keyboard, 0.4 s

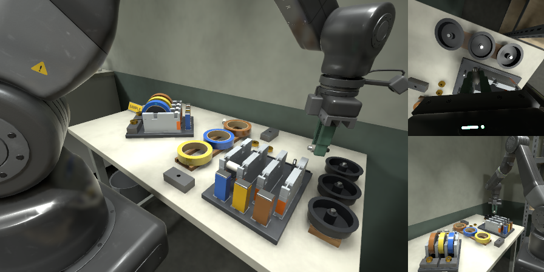R 254 214 358, 0 100 0, -26 0 -97, 15. Base. Camera 331, 0 46 89, 100 -1 0

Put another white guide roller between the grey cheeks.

> a70 r9 s46 e15 x15
